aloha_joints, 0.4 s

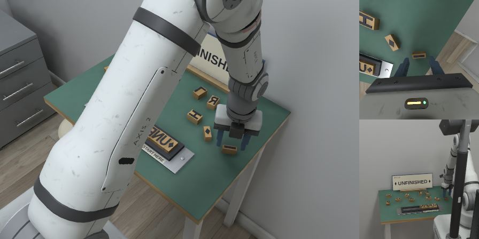R joints 0 38 113 0 28 -30, 548 4 48, 1 0 -100, 51 -86 0, 54. Torso joints 569. Camera 36 -217 745, 52 41 -75, 66 -75 5
[-0.008, 0.670, 1.979, -0.001, 0.487, -0.528, 0.49, 0.569]

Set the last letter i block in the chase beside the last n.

[-0.008, 0.695, 1.976, -0.001, 0.466, -0.529, 0.49, 0.569]
